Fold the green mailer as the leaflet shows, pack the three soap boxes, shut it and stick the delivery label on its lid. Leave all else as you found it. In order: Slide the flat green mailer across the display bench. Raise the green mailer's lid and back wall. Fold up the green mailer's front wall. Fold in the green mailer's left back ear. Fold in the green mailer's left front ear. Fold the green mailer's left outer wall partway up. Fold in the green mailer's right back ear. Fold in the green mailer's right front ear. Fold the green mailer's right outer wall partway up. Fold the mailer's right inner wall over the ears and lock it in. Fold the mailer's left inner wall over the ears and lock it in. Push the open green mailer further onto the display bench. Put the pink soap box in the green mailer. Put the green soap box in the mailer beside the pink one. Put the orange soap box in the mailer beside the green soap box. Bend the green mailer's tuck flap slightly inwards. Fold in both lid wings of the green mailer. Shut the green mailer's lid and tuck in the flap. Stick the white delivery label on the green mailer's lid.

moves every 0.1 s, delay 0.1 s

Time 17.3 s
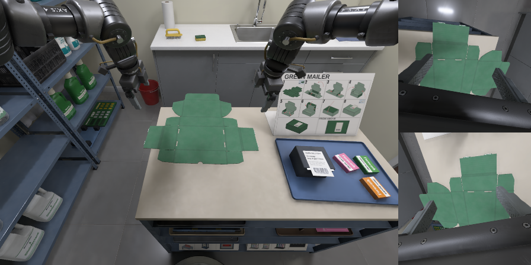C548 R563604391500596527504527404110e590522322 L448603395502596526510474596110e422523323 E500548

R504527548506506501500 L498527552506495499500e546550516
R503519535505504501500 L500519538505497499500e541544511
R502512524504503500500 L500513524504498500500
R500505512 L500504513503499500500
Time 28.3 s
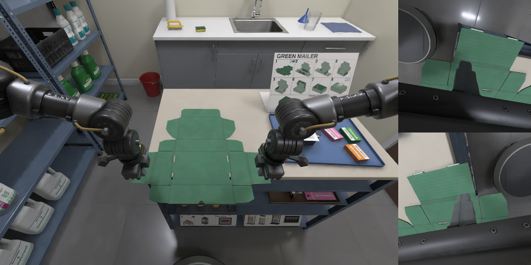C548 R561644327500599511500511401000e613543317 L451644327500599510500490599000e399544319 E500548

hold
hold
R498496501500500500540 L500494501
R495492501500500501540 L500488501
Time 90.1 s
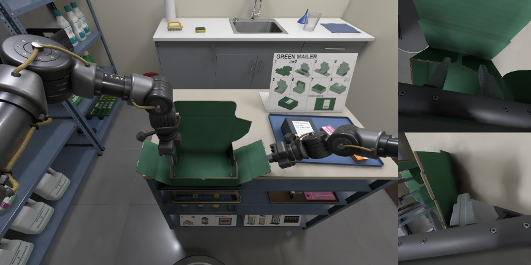C548 R560646340424564508564577499000e643566290 L477640344500600500501500600051e427540327 E500548

L504511500
hold
hold
hold
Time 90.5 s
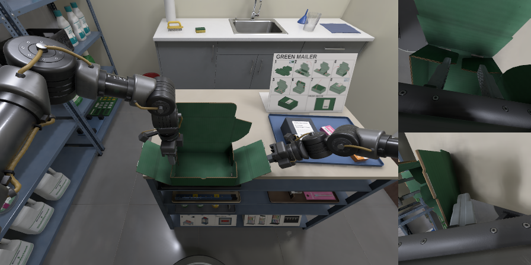C548 R560646341424564508564577499000e643566291 L478640344500600501501499600050e428540327 E500548

L499510500
hold
R500500502500500500510
R498498501500500500507
R497496501500500500522
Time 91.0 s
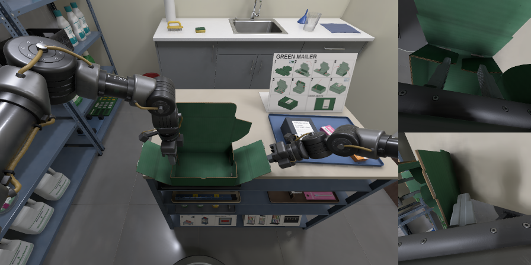C548 R560646341424564508564577499000e643566291 L479640344500600501501499600050e428540327 E500548

R492493500
R487490500501500500540
R481489501502501500500
R476490502503503500523
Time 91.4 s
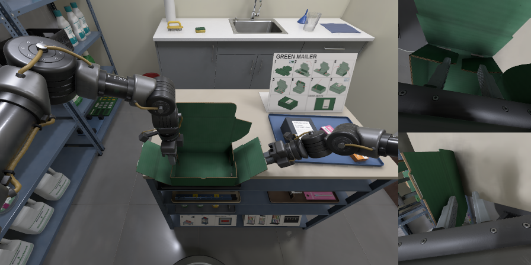C548 R556643340424564509564577500043e643565291 L479640344500600501501499600050e428540327 E500548

R473494503503504499500
R471497503504505498500
R470497504505505495500
R468496506506506492500
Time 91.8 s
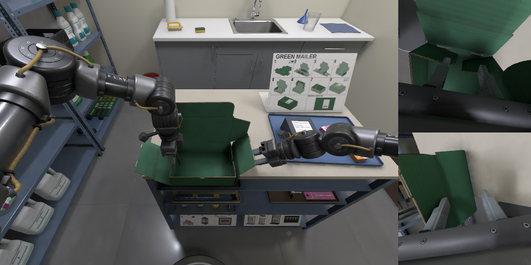C548 R547640340426565516566576500058e640566293 L478640345499600502501498600053e427540327 E500548

R468495507506506489500e481492524
R468496507506506486505e474492530
R471497508506506485500e470489533
R474499509506505486508
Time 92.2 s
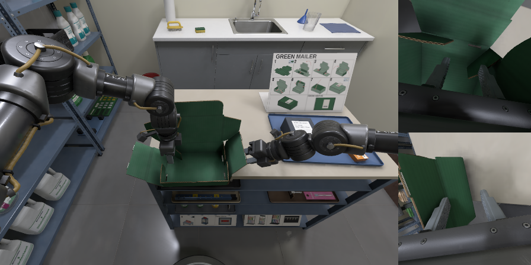C548 R540639341435572525574567500056e636564299 L476640346498600504499496600054e427540327 E500548

R479500509505504488500
R481503508503503491500
R483504508502503493500
hold
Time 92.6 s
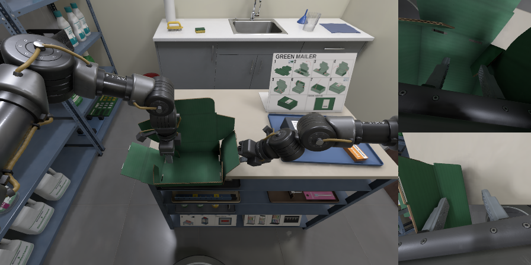C548 R535638342446578533583556502062e629561307 L475640346496600505498495600054e427540328 E500548

hold
hold
hold
hold
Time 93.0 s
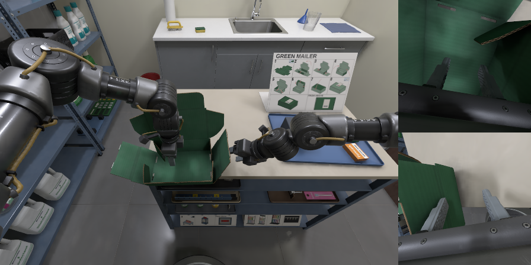C548 R533638343448579534584555501064e626561308 L478642344498600502500498600052e429541327 E500548

hold
R503499497
R503500497
R502501498
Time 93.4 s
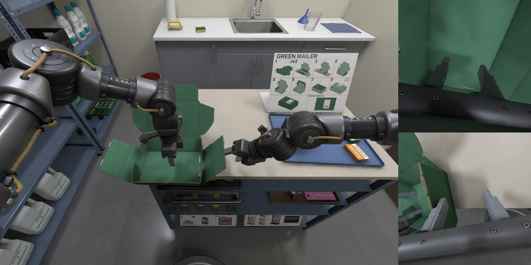C548 R533638343450580534585553500064e625560309 L478642344500600500501500600052e428542327 E500548

R501501498
hold
hold
hold
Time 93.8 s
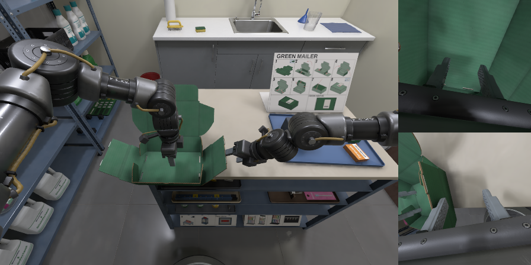C548 R534638342450580534585553500064e626560308 L478643343500600500502500600052e429542327 E500548

R501500500500500500466 L500501500500500499540
R505500500 L497505500500500498540
R511501500 L495510499500500497540
R522502499499500501500 L492517498500500495540
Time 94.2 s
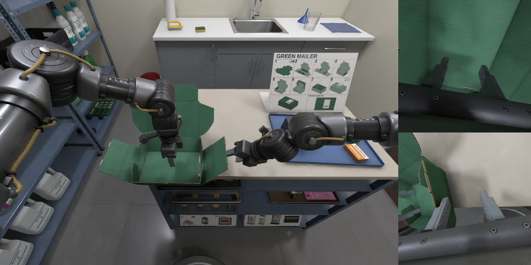C548 R535638342450580534585553500040e628560307 L478643343501600500502500600070e426543327 E500548

R531504499498499502467 L491523497500500493532
R538506499497497505500 L490526497500500493500
R539508499495495508500 L492525497500500494500
R533509498494495509500 L495518499500500496500
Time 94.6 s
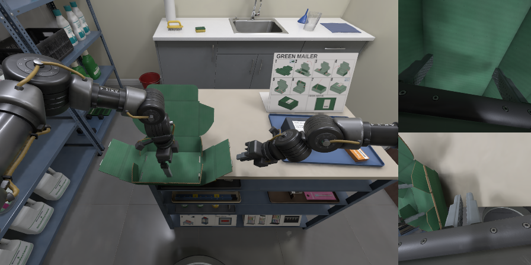C548 R545640342448579532583555500002e636561300 L475651343508600500502500600110e420549326 E500548

R525509498494495509500 L498512499
R519508499494495509500 L500507500e501503500
R518508499494495509500 L500506500e502501500
R520509499493494510500 L500507500
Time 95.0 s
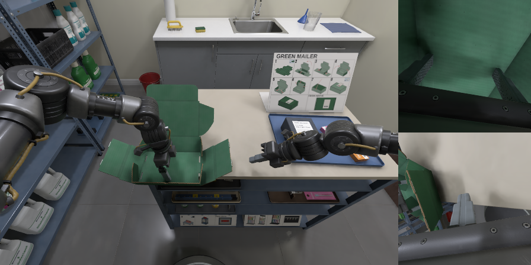C548 R555643341437574522576565501000e643563291 L474656342512599500502500600109e417553325 E500548

R522510499493493511500 L500508500
R519509500494494510500 L503508500
R513506501495496507500 L507508500
R506504501 L514508501
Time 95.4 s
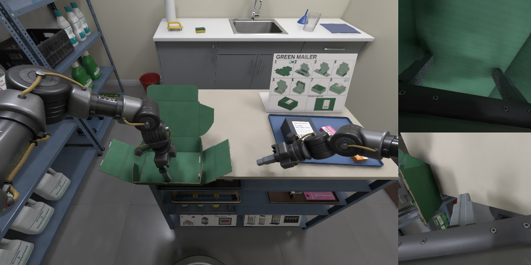C548 R564647341425565509566575500000e644566289 L474657343511599500502500600109e418553326 E500548

R502502501499499501500 L522508501
L529508501
L534508501
L500501502500500500500
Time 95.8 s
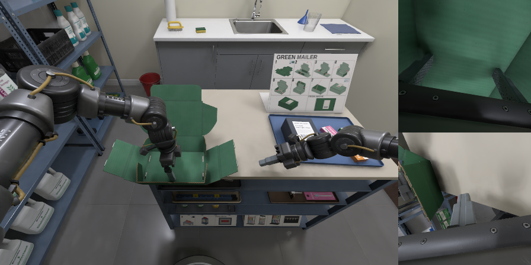C548 R565647341424564507564577500000e644566289 L478657343510599500502500600109e422554327 E500548

hold
hold
hold
hold
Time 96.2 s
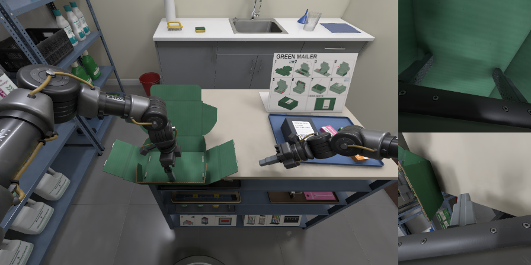C548 R565647341424564507564577500000e644566288 L478656343510599500502500600110e422554326 E500548

L499498500
L498493500
L494483500500500501500
R499500500 L489473499500500502500
L482461498500500504500
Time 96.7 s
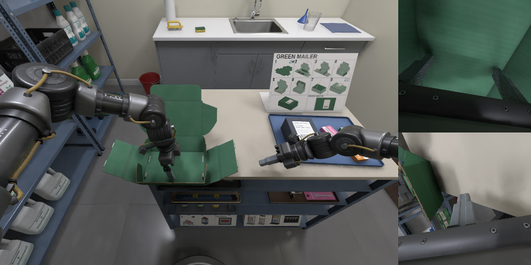C548 R565647340424564507564577500000e644566288 L477653343510600500502500600110e420549326 E500548

L474453499500499505500
R501500499 L467453500500499506500e480459492
L459458499500500505500e474462488
L451468499499500504500
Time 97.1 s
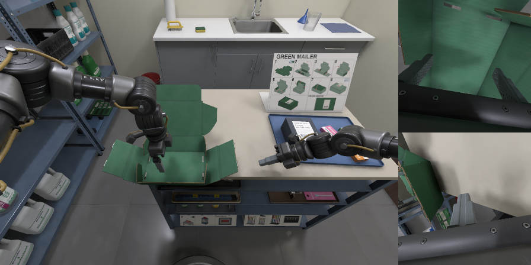C548 R565648341424564507564577500000e644566288 L468638343505600500501500600110e415539324 E500548

R499500500 L446480500499500503500
L448496500
L455511500
L470526500
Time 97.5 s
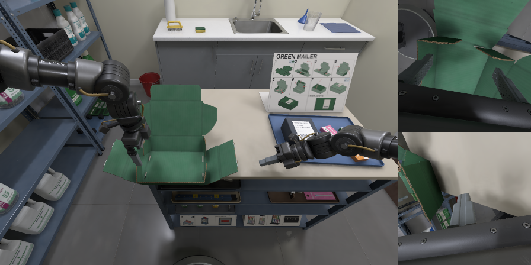C548 R565647341424564507564577500000e644566288 L449629343500600500501500600110e401531318 E500548

L483535501e492522500
L494538500e501523504
L500534500
L502526500
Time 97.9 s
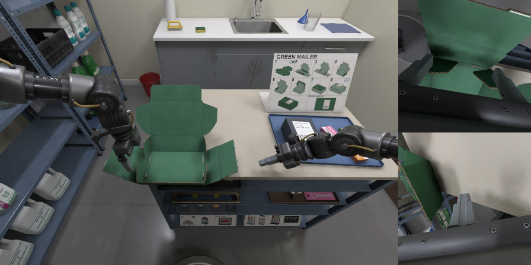C548 R565648341424564507564577500000e644566288 L441642343500600499501501600110e396541317 E500548

L502516500
L503508500
L505503500
L509501500
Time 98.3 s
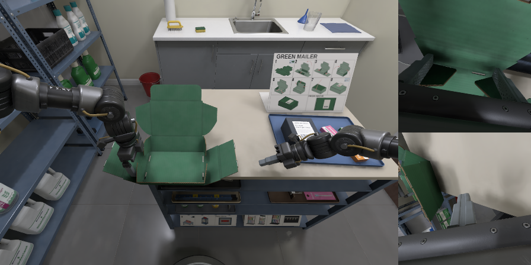C548 R565647341424564507564576500000e644566288 L442648343500600499501501600110e398544318 E500548

L514500500
L519500500
L523500500
L526500500
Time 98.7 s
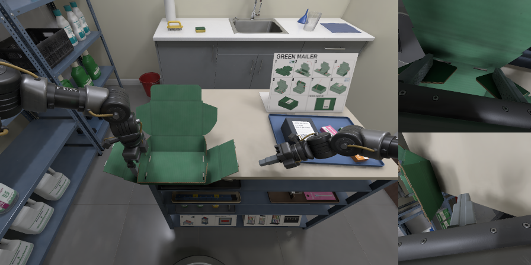C548 R565647341424564507564576500000e644566288 L447648343500600500501500600110e403545320 E500548

L527500500
L528500500e522501508
L528500500e524498508
L527499500
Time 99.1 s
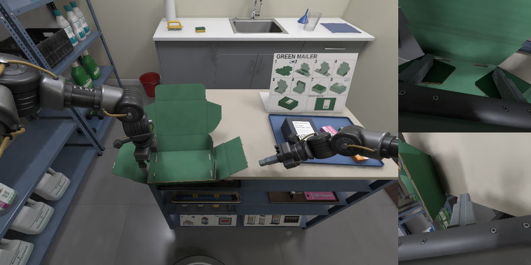C548 R565647341424564507564576500000e644566288 L456648343500600500501500600110e409546323 E500548

L527499501
L527500500500499500500
L527500500
L525500500
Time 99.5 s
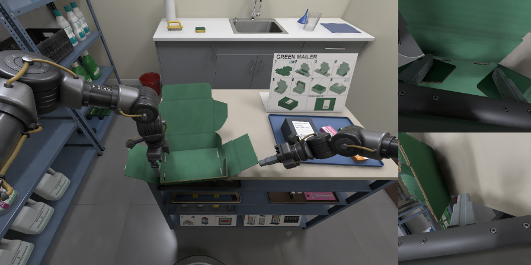C548 R565648341424564507564577500000e644566288 L467649343500600500501500600110e418546325 E500548

L521500500
L515500500
L510500500
L503499500
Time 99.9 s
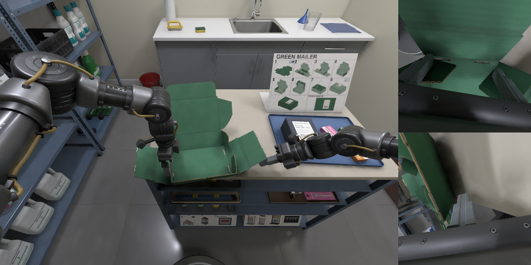C548 R565648341424564507564577500000e644566288 L475649343500600500500500600110e425547327 E500548

L497497500
L492490500
L491482500
L492471501
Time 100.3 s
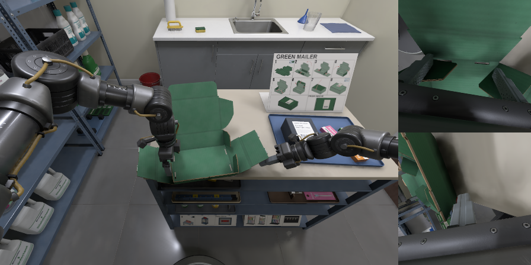C548 R565648341424564507564577500000e644566288 L475647343500600500500500600110e425546327 E500548

L495464504e492471496
L499463509498500500500
L505468515495500500500
L510477520494500500500
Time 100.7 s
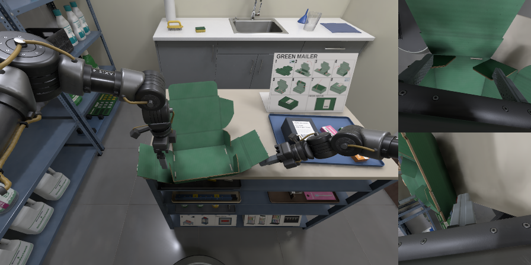C548 R565647341424564507564576500000e644566288 L473634345500600499500501600110e422536325 E500548

L512487522494500500500
L511495518495500500500
L508498513496500500500
L503499507
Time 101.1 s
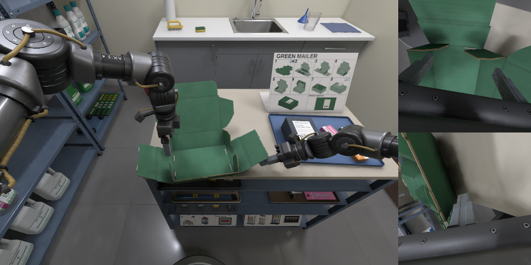C548 R565647341424564507564577500000e644566288 L477628352501600491500509600110e430534326 E500548

hold
hold
hold
hold
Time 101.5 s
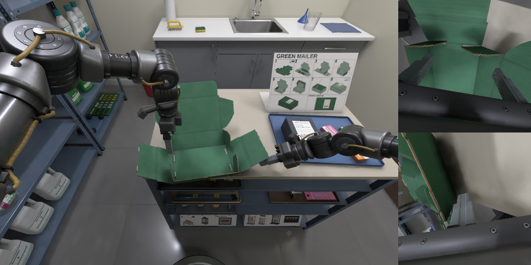C548 R565647341424564507564576500000e644566288 L478628354501599489500511599110e432534326 E500548

hold
hold
L499500498
hold
hold
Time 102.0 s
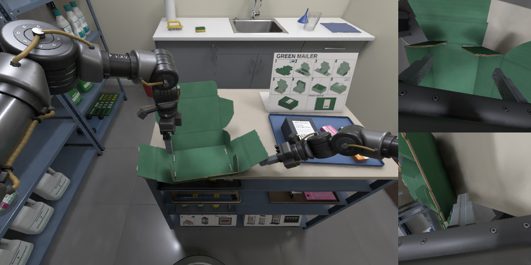C548 R565647341424564507564577500000e644566288 L477628354500599490500510599110e432534326 E500548

hold
R500501505500498500500 L497500500500497500500
R498502510500497500500 L494502500500494500500
R496504519500494500500 L491505501500491500500
R494505525500492500500 L489510501500489500500
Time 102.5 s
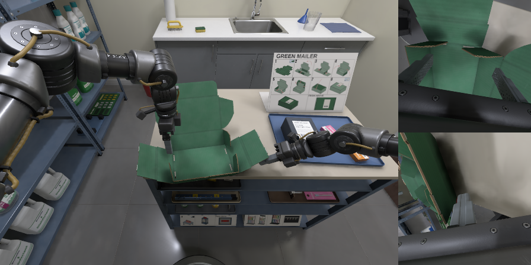C548 R564647342423564506564577501000e643566290 L476628354501599490497510599110e430534326 E500548

R493504528500491500500 L491514501500491500500
R492502525500492500500 L494518501500494500500
R493500517500494500500 L498516500
R495498509 L500512499
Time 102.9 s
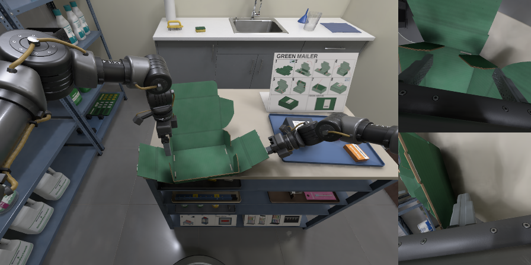C548 R562649352423564497564577508000e633567300 L473633354502599490485510598110e428538326 E500548

R498497503500499500500 L501505497500500500500
L501502493
L502500489
L502501485
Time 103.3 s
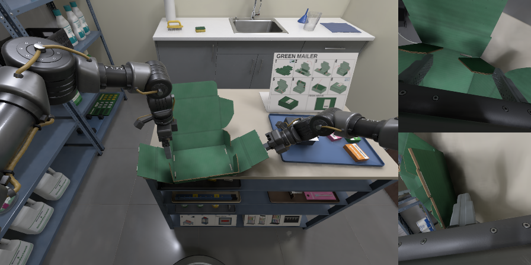C548 R561648354423564495563577510000e630567303 L473636353502599490484510598110e427541327 E500548

L502501482500500500500e494497499
L502502481501500500500
L502503482502500500500
L503503485502500500500
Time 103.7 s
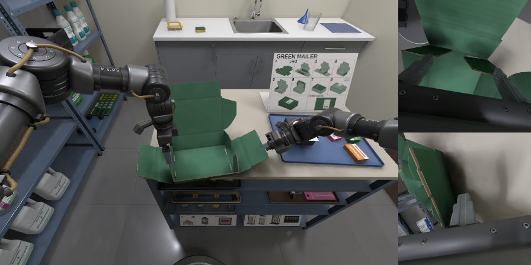C548 R561649354423564495563577510000e630567304 L474636346502600492484508598110e424540326 E500548

L502503489502500501500
L501502492502500501500
R500500500 L500503495503500501500
L500503498505500501489
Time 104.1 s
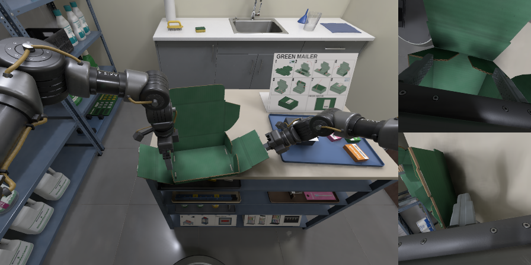C548 R561649354423564495563577510000e630567303 L475637342501600496484505599110e423540326 E500548

L500504499
L500506500502500500479
L501508500
L501508501501500500488
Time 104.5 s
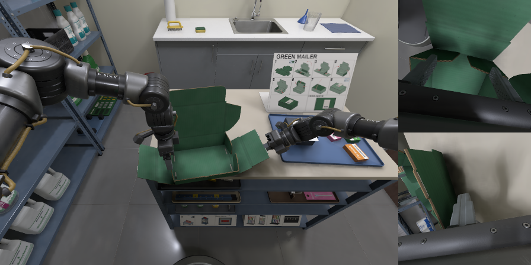C548 R561649354423564495563577510000e630567304 L475638342500600499484501599090e423541326 E500548

L502508500
L503508501500500500494
L505511500
L506512501
